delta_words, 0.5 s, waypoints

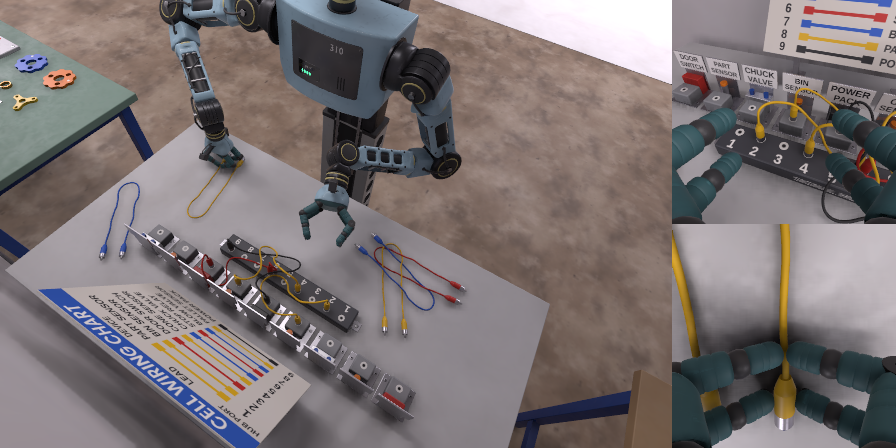R -318 937 829, 0 100 0, -93 0 36, 1, tips 19 -8 109, 19 9 109, -19 15 109, -19 -14 109. L 16 746 437, -20 35 -92, -98 0 21, 64, tips 19 40 123, 19 -40 123, -19 -40 124, -19 40 124. Base. Camera 930, 5 84 54, 100 -6 0

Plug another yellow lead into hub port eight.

R down 4 cw 1 close 1t500510491i500484486m500483487r500517487 L left 1 cw 1 close 1t500500500i500500500m500500500r500500500 B500500500
